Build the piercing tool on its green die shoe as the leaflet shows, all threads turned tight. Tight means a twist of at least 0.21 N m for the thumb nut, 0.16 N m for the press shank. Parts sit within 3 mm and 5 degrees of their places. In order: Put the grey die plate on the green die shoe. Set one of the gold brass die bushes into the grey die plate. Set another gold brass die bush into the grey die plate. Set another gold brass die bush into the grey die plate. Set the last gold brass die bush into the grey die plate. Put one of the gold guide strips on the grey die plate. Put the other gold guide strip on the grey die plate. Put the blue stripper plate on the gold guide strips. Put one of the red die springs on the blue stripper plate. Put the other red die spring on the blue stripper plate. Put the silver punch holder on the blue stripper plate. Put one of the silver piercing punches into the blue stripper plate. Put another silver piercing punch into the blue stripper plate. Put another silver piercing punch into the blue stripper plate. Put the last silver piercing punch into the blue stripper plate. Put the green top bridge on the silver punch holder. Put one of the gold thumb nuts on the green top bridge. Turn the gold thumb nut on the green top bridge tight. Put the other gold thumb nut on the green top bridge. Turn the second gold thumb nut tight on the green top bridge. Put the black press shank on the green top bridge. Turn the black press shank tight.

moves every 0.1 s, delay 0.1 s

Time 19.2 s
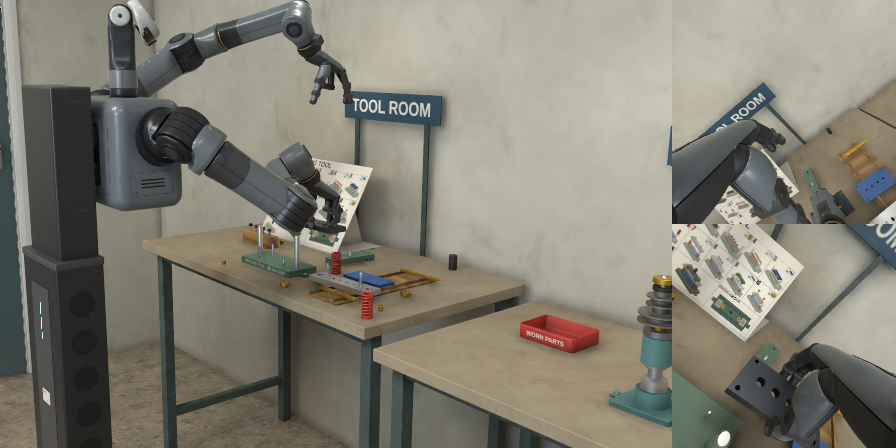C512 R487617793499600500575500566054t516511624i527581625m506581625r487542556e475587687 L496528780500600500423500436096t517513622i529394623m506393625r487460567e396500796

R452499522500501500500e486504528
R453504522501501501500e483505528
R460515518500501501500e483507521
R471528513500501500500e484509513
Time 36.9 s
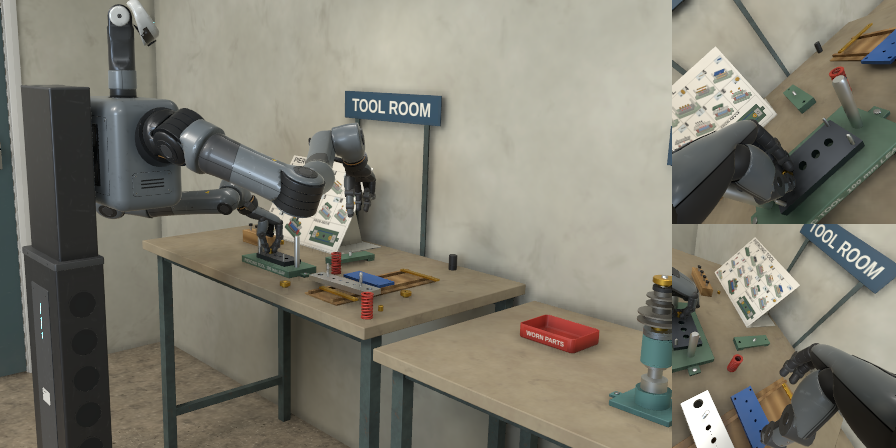C512 R513600755500600500538500593069t517504624i527589625m506589625r487540566e481570648 L453640814504600504417505444004t517464623i524445625m506443625r486457557e340603801

hold
hold
L500500500500501500500t501497499i500502499m500502499
L500500500500502500500t500501500i500501500m500501500
Li500499500m500499500
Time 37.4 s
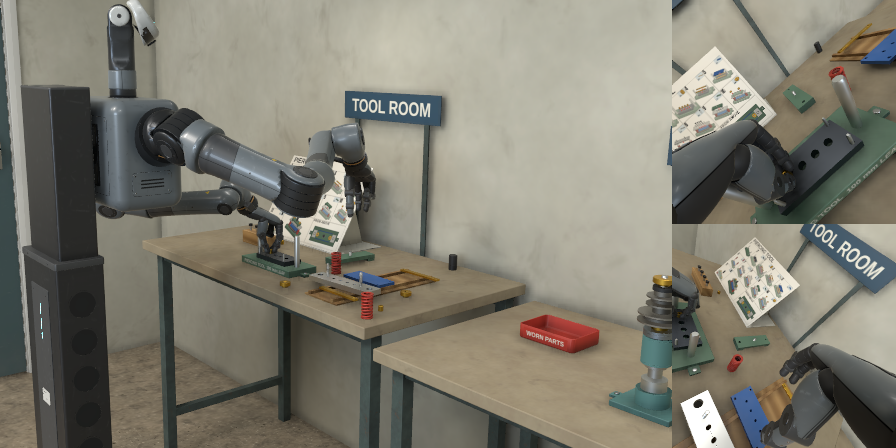C512 R513600755500600500538500593069t517504624i527589625m506589625r487540566e481570648 L453640814504600504417505445004t517464623i524444625m506443625r486457557e340603801

L500499500500499500500t500502500i500498500m500498500
L500499500500498500500t500502500i500497500m500497500
Lt500503500i500497500m500497500
Lt500505500i501493500m500495500r500501504
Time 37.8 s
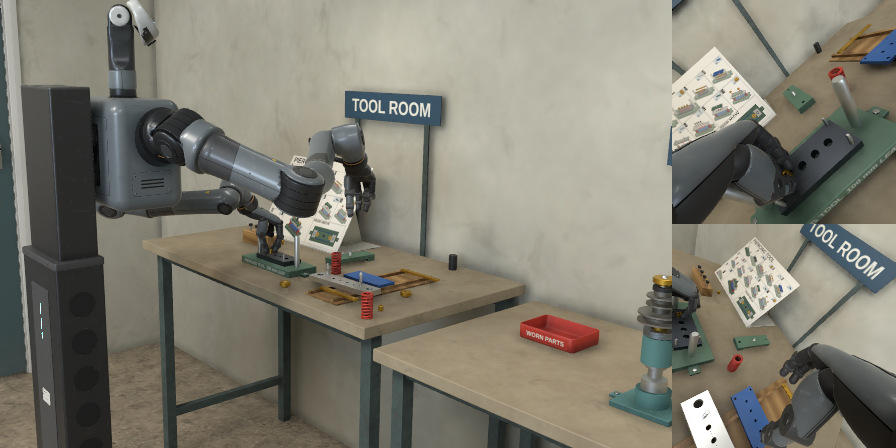C512 R513600755500600500538500593069t517504624i527589625m506589625r487540566e481570648 L453640814504600503417505444008t517466624i524442625m506441625r486457557e340603801

Lt500503500r500501505
Lt500502500i500496500m500497500r500501505
L500495500r500501505
L500483500r500501504
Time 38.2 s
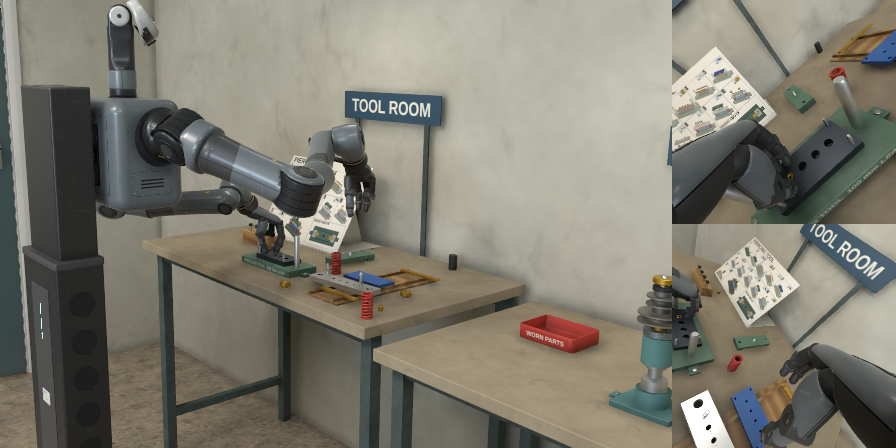C512 R513600755500600500538500593069t517504624i527589625m506589625r487540566e481570648 L453640814504600503417505444017t517470623i525436625m506437625r487458561e340603801

L500469503500498500500t500501500m500499500r500501504
L500457509500496500500
L500454517500492500500e512489513
L501464527500487500500
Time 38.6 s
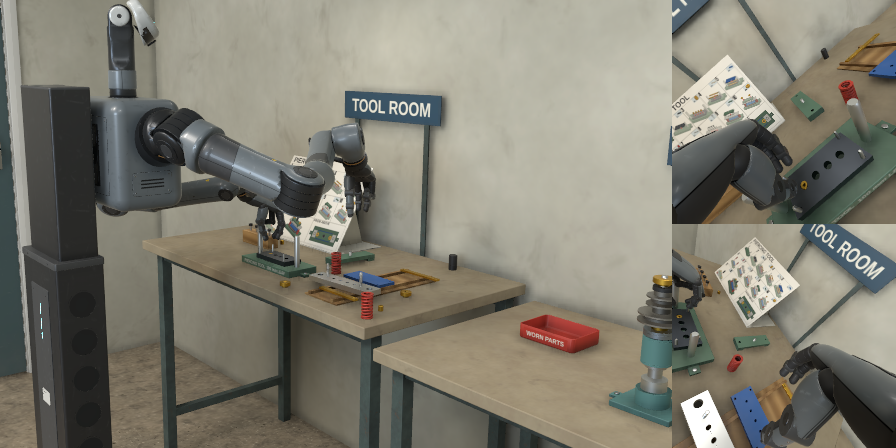C512 R513600755500600500538500593069t517504624i527589625m506589625r487540566e481570648 L453627815504600504419506442019t517471623i525436625m506436625r487460566e342601804

L502477534500483500500
L502491537500481500500
L501500538500481500500
L501504537500482500500
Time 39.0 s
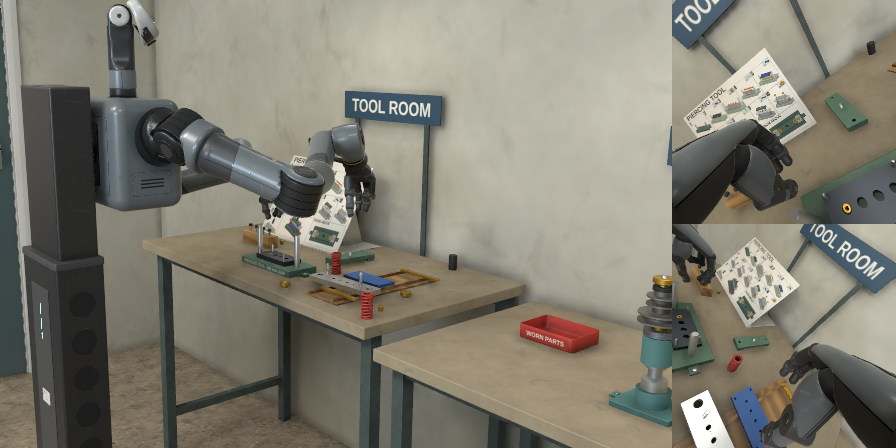C512 R513600755500600500538500593069t517504624i527589625m506589625r487540566e481570648 L454616829504600504435506424019t517471623i525436625m506435625r487460567e349598807

L501505537501481500500
L501507537501481500500
L502506536501482500500
L502505537501482500500
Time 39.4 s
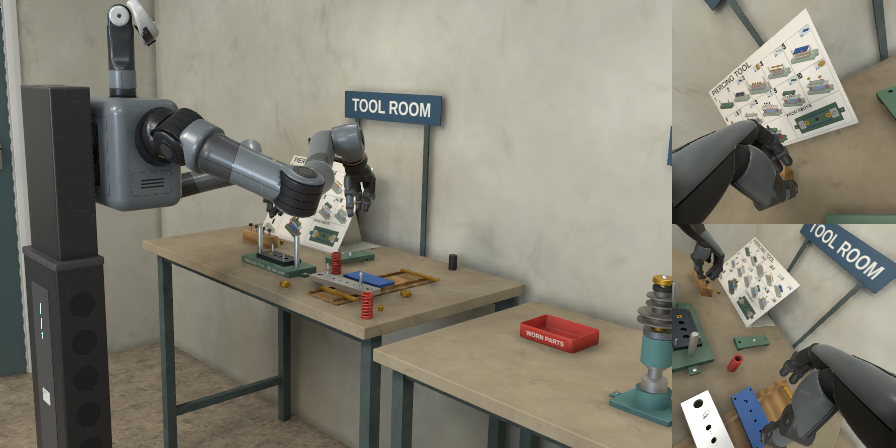C512 R513600755500600500538500593069t517504624i527589625m506589625r487540566e481570648 L454619846503600505459505409019t517471623i525436625m506435625r487460567e356597807

L501506537500481500500
L501506537500481500500e522488505
L502507537501482500500
L501509537501482500500
